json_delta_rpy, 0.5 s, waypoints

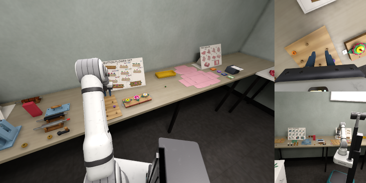R 280 -583 88, 0 0 -100, -99 -15 0, 32. Base. Head -82 39. Camera -65 65 684, 10 -77 -63, -99 -13 0

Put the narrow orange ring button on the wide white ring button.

{"arm": {"position": {"x": 121.7, "y": 38.1, "z": -17.8}, "rotation": {"roll": 0.2, "pitch": -0.1, "yaw": 0.2}}, "base": {"forward": 0.7, "left": 0.0, "turn_left": 0.0}}
